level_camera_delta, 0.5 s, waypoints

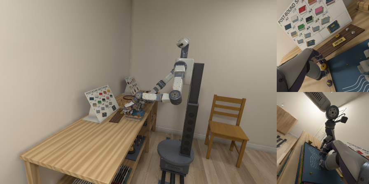R 26 541 1330, -32 74 -58, -36 -67 -65, 8, tips 16 38 122, 24 61 125, 7 61 125, -10 40 66, -21 39 59. L -68 533 1232, 0 100 0, 99 0 -17, 26, tips 15 -26 125, 23 -67 125, 7 -67 125, -10 -40 66, -21 -39 60. Base. Camera 590, 1 25 97, 100 -5 0

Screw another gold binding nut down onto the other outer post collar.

R499515503502501499533t498467504i500500500m500500500r500500500l500500500 L498503498500370500493t500493500i500505500m500505500l500499499 B500500500
